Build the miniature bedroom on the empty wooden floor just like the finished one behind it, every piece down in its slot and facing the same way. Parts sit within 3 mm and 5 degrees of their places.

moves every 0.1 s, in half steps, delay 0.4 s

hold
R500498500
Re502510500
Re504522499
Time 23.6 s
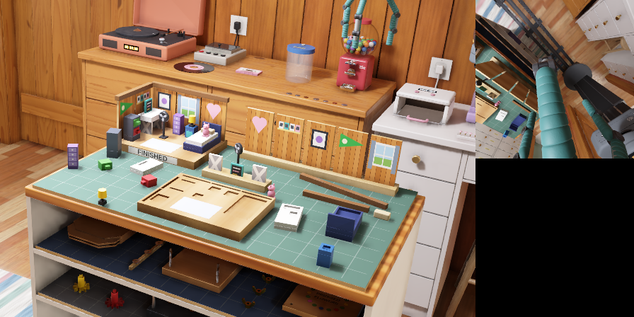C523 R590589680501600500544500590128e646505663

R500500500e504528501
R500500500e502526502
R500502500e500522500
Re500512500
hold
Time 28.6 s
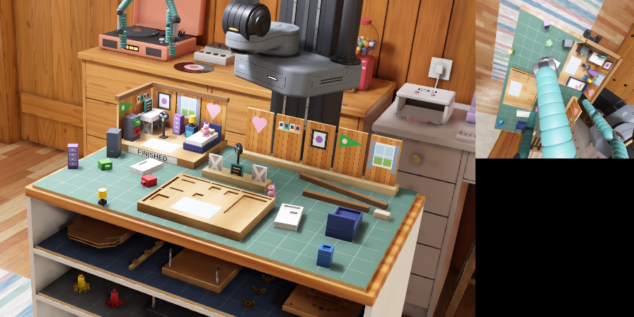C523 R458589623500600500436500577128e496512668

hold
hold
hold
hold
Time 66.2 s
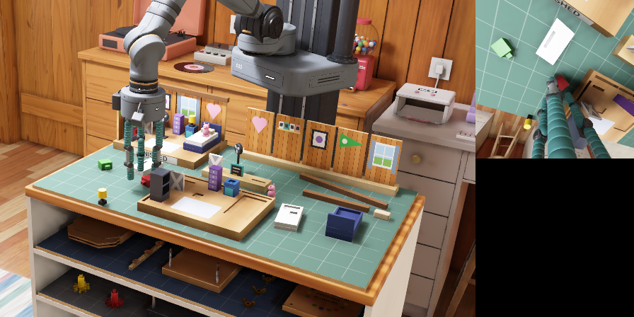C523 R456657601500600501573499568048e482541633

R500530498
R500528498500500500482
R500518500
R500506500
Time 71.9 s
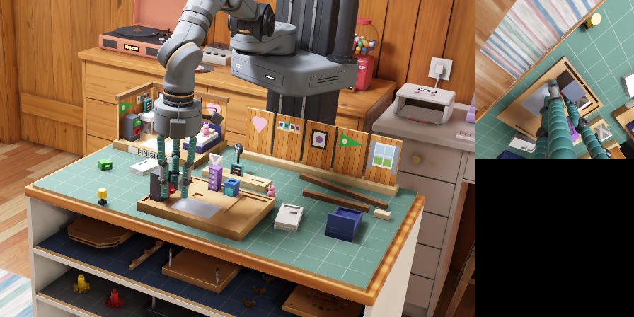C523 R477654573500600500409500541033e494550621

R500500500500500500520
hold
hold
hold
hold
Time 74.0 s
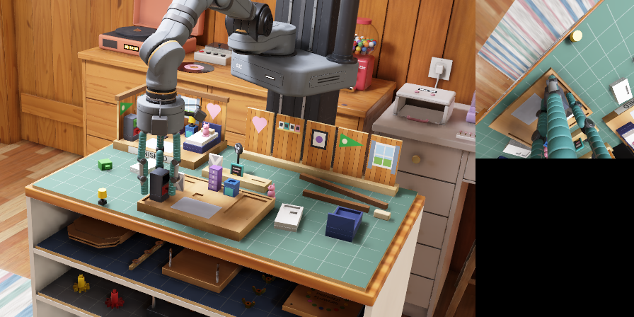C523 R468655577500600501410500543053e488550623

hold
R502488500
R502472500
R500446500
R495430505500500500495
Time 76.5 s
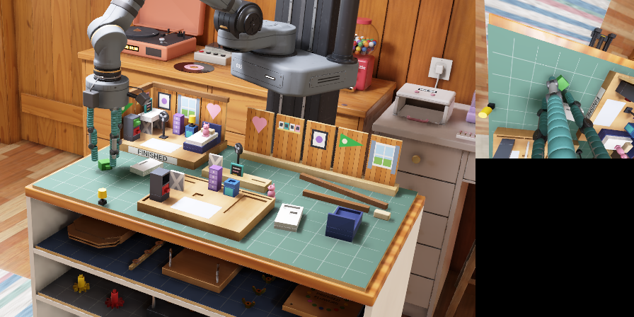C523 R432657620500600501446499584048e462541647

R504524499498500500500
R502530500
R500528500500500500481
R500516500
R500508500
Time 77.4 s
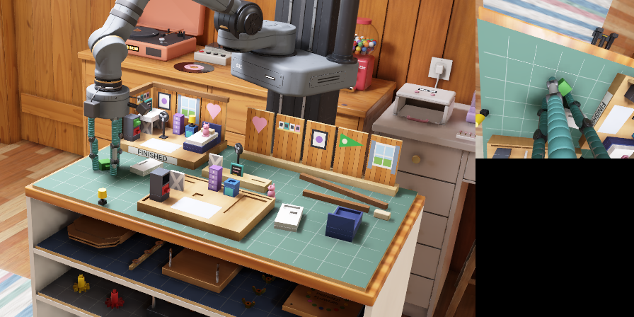C523 R433664619500600501446500584041e461545645

R500486500
R502472500500500498506
R509448492500498498500
R519428482500494498500
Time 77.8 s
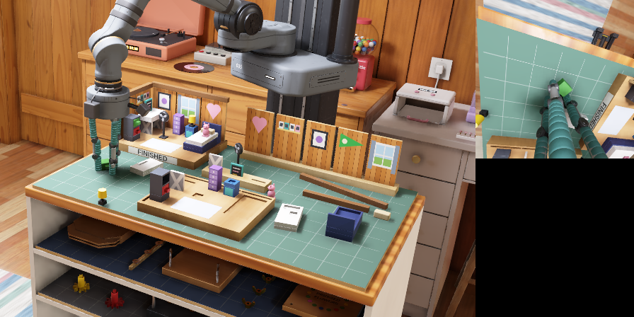C523 R433664619500600501446500584033e461545646

R540430464500486498500
R557444445499478496500
R569462431499472494500
R574474426499470494500
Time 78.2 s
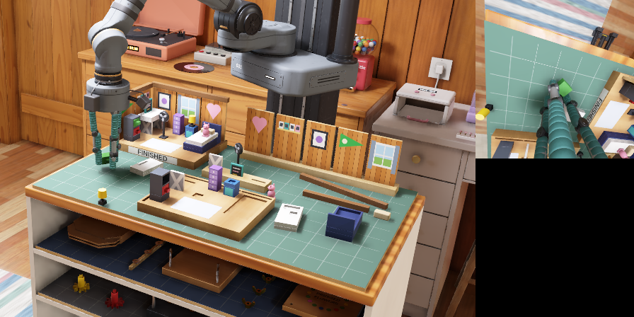C523 R434655618501600500445501584033e465538648

R576480427497470494500
R576482427495470495500
R576480425495470495500
R574480426495470495500
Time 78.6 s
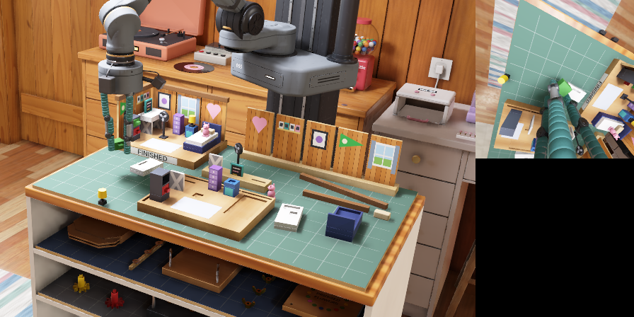C523 R446644606504600500432503573033e475535642

R576480425495470495500
R574484428495472495500
R569502433495472497500
R559522441495476497500
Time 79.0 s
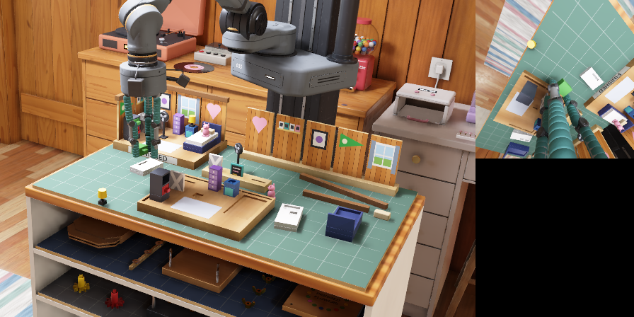C523 R463640590507600498417507556033e484536635

R540538460495484497500
R519544480
R503536493498498498500
R500524498
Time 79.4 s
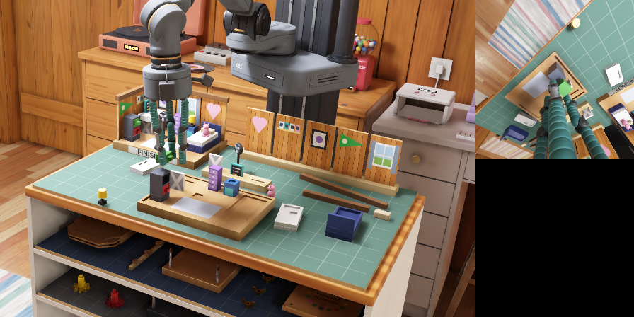C523 R478639575511599498407511536033e491543626

R498514500
hold
hold
hold
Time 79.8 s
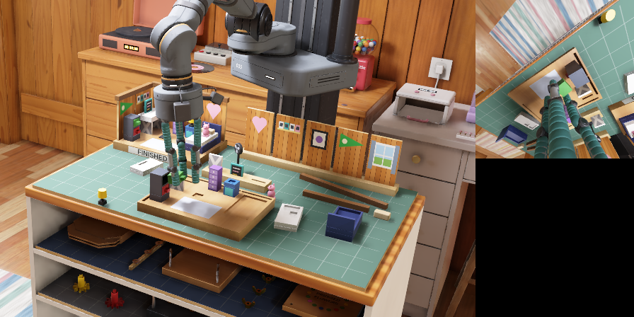C523 R482647571513599497406513531033e491547623

hold
R494500501500500502500
R491500504500502502500
R491498504
R492498503
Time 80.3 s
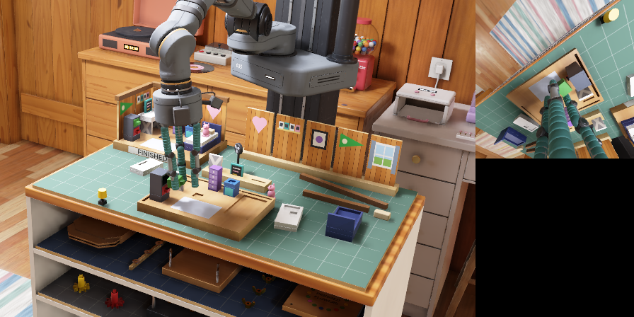C523 R482648571512599497406513531033e491547623

hold
R498500502500500502500
R498500500501504504500
R498500498501508508500
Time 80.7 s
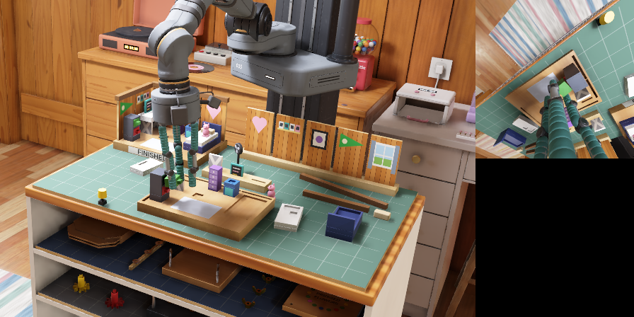C523 R481648572512599497406512532033e491547624

R496502499504510509500
R496502499504510511500
R494502499504510509500
R492502501503508508500
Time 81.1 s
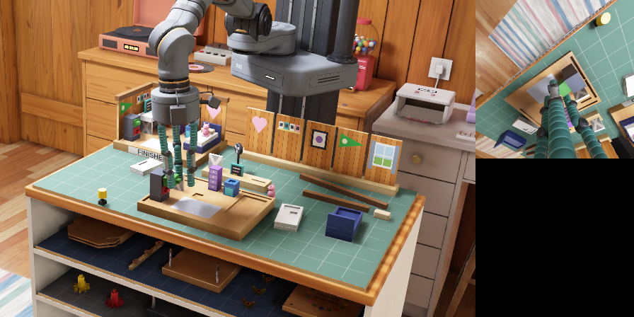C523 R480648572509600497407509535033e492546624

R492502503503506506500
R492502503
R494500503
R494500503
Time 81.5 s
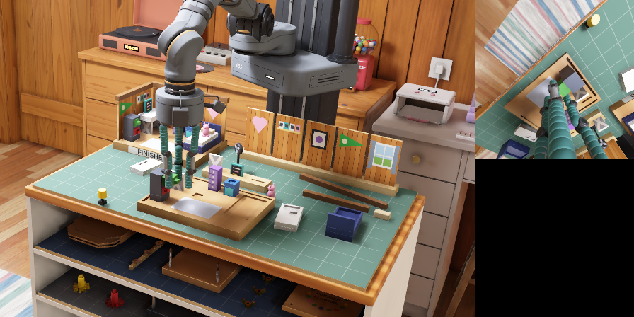C523 R479648572502600499409502542033e494547622

R496500501
hold
hold
hold
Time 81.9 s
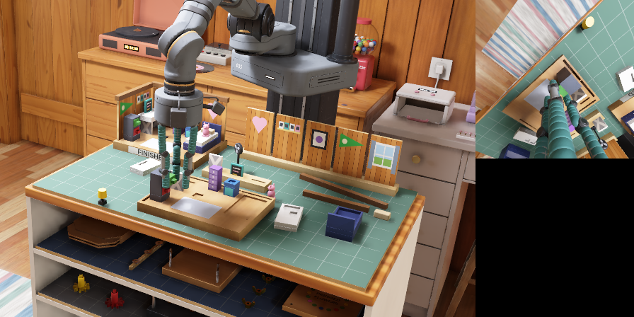C523 R477648572500600500410500543033e494547622

R500500500500500500520
hold
hold
hold
hold
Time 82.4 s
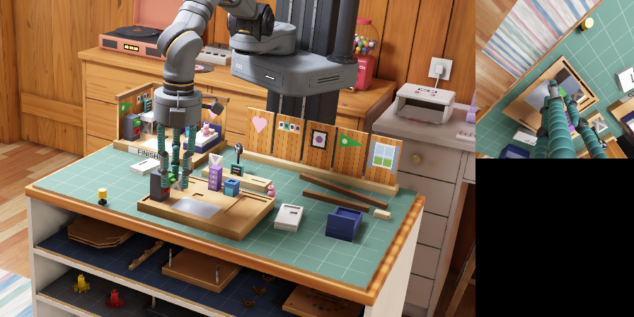C523 R477649572500600500410500543034e494547622

hold
R494500503
R487500506
R477500510500502500500
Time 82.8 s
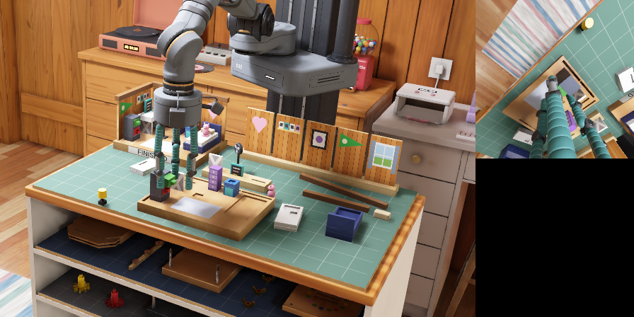C523 R477649572500600500410500543053e494547622

R472500513
R472500513502502500500
R477500510
R483500509
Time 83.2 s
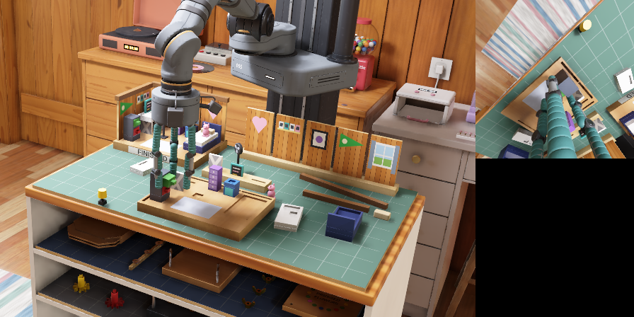C523 R475649574500600500410500543053e492547623

R485500509
R489498506
hold
R502498498
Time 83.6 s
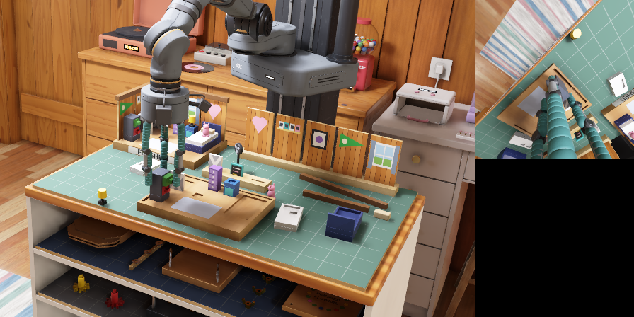C523 R470649576501600501410500544053e489547624

R506496497
R506496497
hold
hold
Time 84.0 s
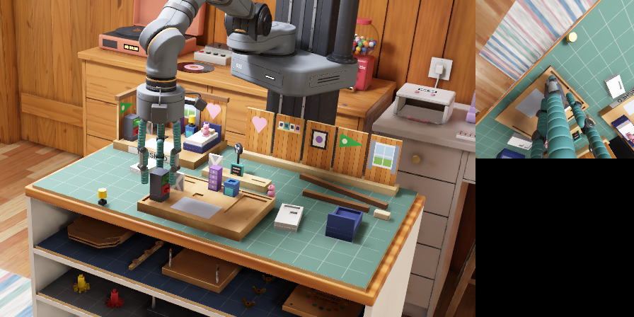C523 R468648577501600501410500544053e488547625

R500500500
hold
R500486500
R500464500
R482454501499504504485
R447460499496512511500
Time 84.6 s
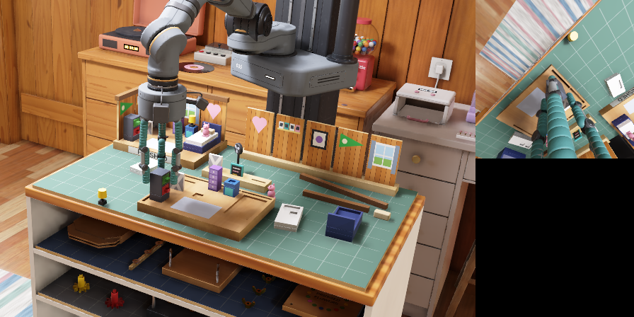C523 R469648576501600501410500544053e489547625

R416480497493518516500
R400504496491522518500
R402520495491522518500
R408530494491520518500
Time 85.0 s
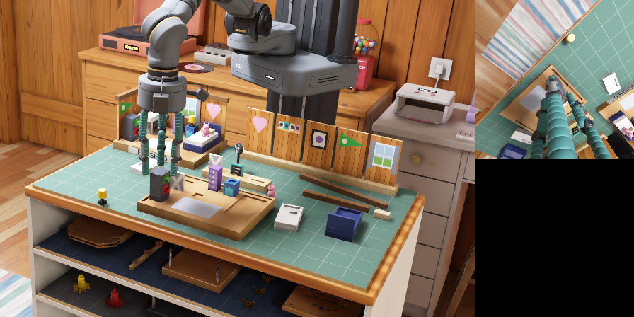C523 R466640576498600500411498546049e488543627

R424534495493516516500
R449534497494510511500
R471530497495506507500
R487526498
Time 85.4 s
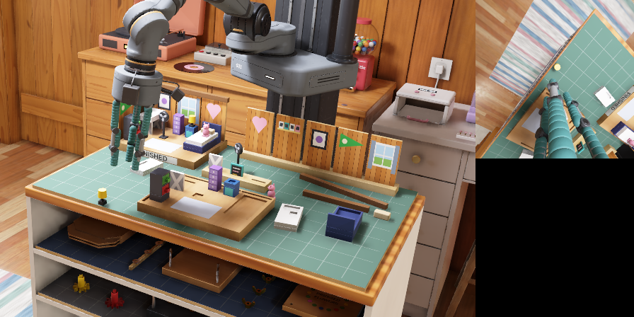C523 R445642575485599495420491560038e482548628

R494518499
hold
hold
hold
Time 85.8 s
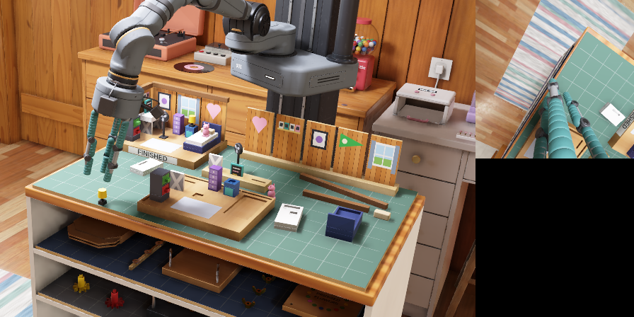C523 R436649575478597493426488566038e479552627

hold
hold
R500510498
R500522498
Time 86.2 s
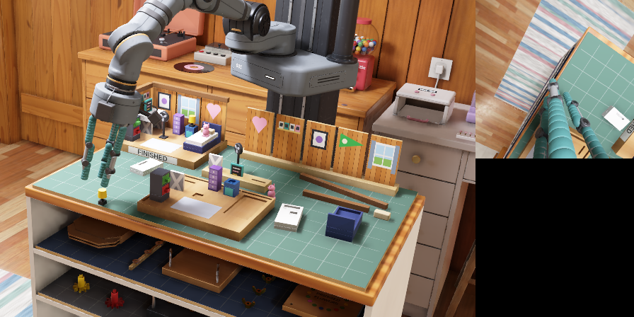C523 R435650575478597493426488566038e478553627

R500534500
R500540500
R500536500
R500528500500500502481
R500516500
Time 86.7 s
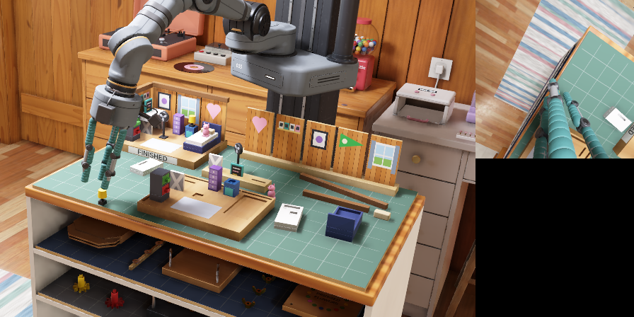C523 R435653575478597493426488566038e478555626

R500508500
hold
hold
R500500500
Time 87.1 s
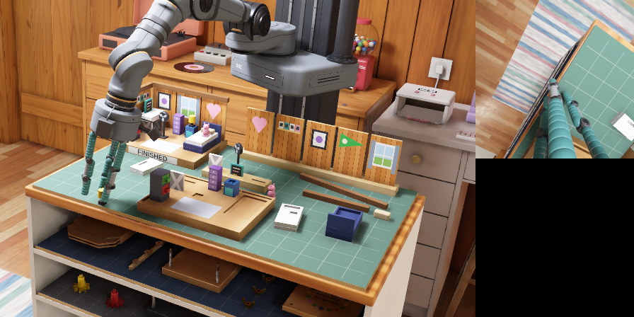C523 R435661575477597493426487566035e478559624

R500498500500500500493
R500486500
R502468500
R509440503
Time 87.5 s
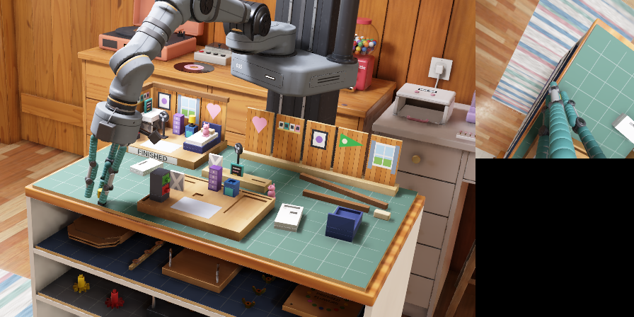C523 R435661575477597493426487566024e478559624

R517416503
R538408507504500499500
R561416511506500501500e555436511
R584442514509500503500
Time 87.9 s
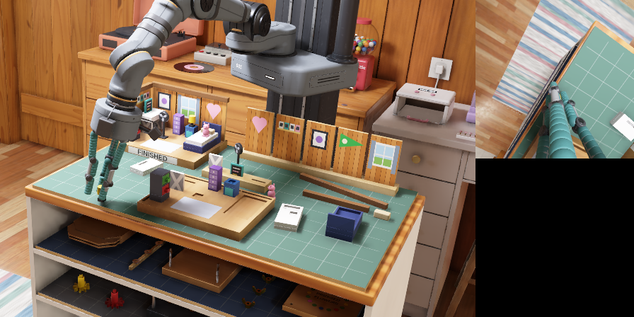C523 R435656575477597493426487566023e479554626

R604472516511502502500
R611492517511502502500
R613500518511500502500
R613502518511500502500
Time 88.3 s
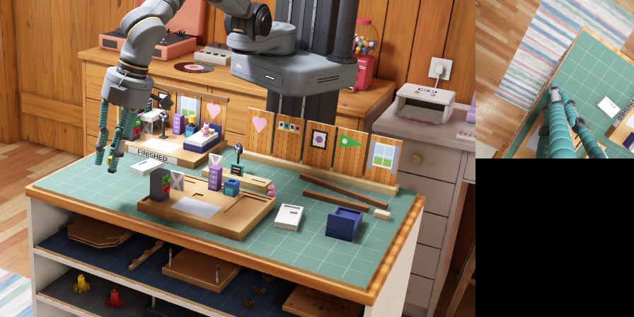C523 R444638576477597494426486565023e489540629

R613502516511500502500
R613504516511502502500
R609504517509502503500
R607512518509500503500
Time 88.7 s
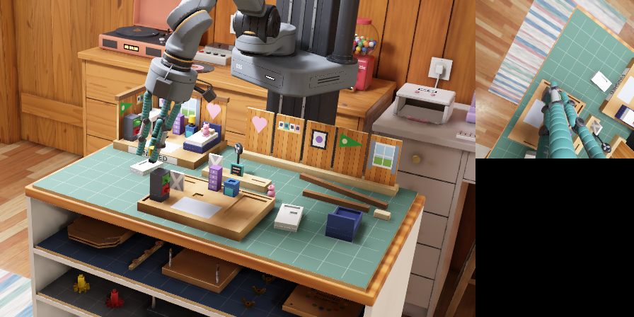C523 R468635580474597501426480564023e505533628

R599522517509500503500
R573532511506500501500
R544538506504500499500
R521534502
